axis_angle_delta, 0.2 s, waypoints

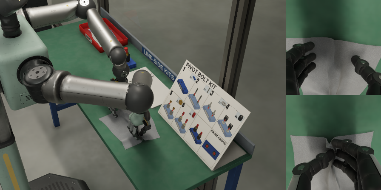R 437 -280 33, -1 1 -100, -100 6 1, 0, tips 0 -7 143, 23 6 144, 0 11 146, -23 5 144. L 449 -95 36, -1 1 -100, 100 -5 -1, 68, tips 0 45 145, 23 -44 147, 0 -41 147, -23 -43 147. Base. Camera -146 -1272 1224, 40 66 -64, 86 -52 0

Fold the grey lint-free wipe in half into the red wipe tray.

right position: 0.0 0.0 1.2; rotation: 0.23 0.97 -0.05 0.1; gripper: 0.0; thumb: 0.0 0.7 -0.4; index: 0.0 0.0 -0.1; middle: 0.0 -0.7 -0.2; ring: 0.0 -0.1 0.0
left position: 0.0 0.0 0.0; rotation: 0.55 0.63 0.55 0.3; gripper: 7.6; thumb: 0.0 0.3 -0.1; index: 0.0 -0.2 0.0; middle: 0.0 -0.4 0.0; ring: 0.0 -0.3 -0.1
base: 0.0 0.0 0.0
